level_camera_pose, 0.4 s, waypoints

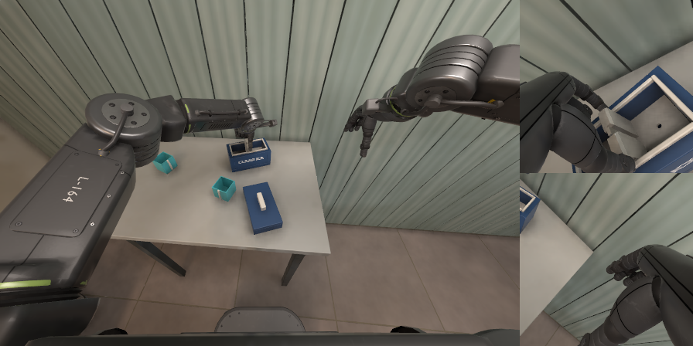R 236 262 350, 0 100 0, 0 0 100, 81, tips 13 -10 103, 18 89 104, 3 90 105, -11 90 102, -24 88 86. L -47 426 548, -1 100 0, 29 0 -96, 37, tips 13 -5 105, 13 -71 105, 5 -37 52, -9 -36 47, -18 -36 43. Base. Camera 526, 0 74 67, 100 0 0
R559565337500600500500500600081t500500500i500500500m500500500r500500500l500500500 L488606387499600500529500404037t500500500i500500500m500500500r500500500l500500500 B500500500

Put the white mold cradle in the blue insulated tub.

L488604387499600500529500404042t500504500i500496500r500501500
